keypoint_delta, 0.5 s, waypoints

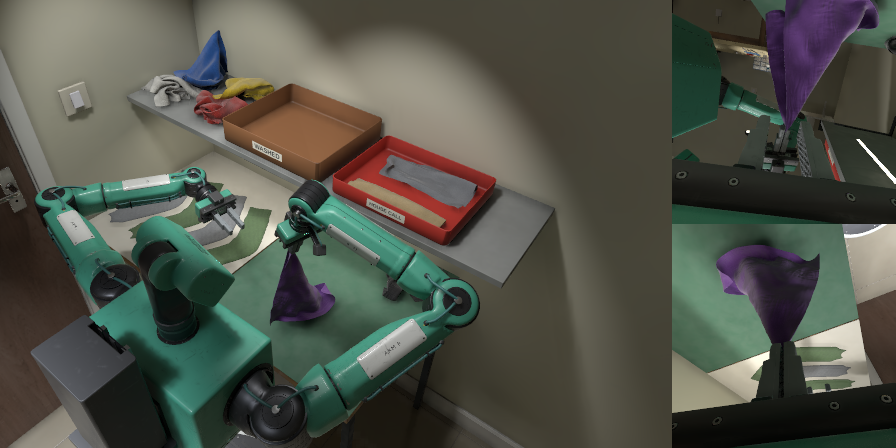R -78 883 919, -20 94 27, -79 0 -61, 2. L -256 959 1076, 66 21 -72, 73 1 68, 29. Base. Camera 1960, 2 66 75, 100 -3 0

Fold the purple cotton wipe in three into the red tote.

R499418509497504480508504482 L500500500 B500500500
